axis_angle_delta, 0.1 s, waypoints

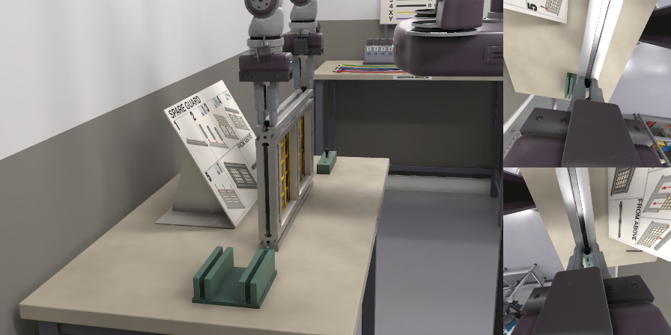R 379 -196 273, 0 0 -100, 100 1 0, 21. L 382 204 272, 0 0 -100, -100 -1 0, 12. Base. Camera 99 1432 537, 24 -93 -28, -97 -24 -3

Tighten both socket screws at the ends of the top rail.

right position: 0.0 0.0 0.0; rotation: 0.00 0.00 1.00 41.7
left position: 0.0 0.0 0.0; rotation: 0.00 0.00 -1.00 41.7; gripper: 0.0
base: 0.1 0.0 0.0
